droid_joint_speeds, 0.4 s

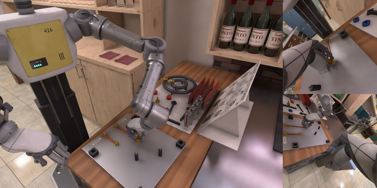R joints 47 65 -49 130 64 -61 23, 564 -176 221, 0 -1 -100, 64 77 0, 38, tips 14 24 134, 25 78 135, 6 78 135, -11 78 131. L joints 64 41 -76 86 110 -88 -112, 549 167 38, 0 -1 -100, 97 25 0, 15, tips 16 -35 134, 26 -66 135, 6 -66 135, -11 -43 66. Torso joints 858. Base. Camera 990 -165 676, -63 52 -58, 66 75 -5

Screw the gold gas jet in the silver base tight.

[-0.01, 0.00, 0.00, 0.00, -0.01, 0.00, 0.00, 0.63, 0.000, 0.000, 0.000, 0.000, 0.000, 0.000, 0.000, 0.000, 0.000, 0.000, 0.000, 0.000, 0.10, -0.15, -0.15, -0.01, -0.19, -0.29, -0.57, 1.00, -0.001, -0.002, -0.002, 0.000, 0.000, -0.001, 0.000, 0.000, 0.000, 0.000, -0.003, -0.009, 0.004, 0.000, 0.000, 0.000]
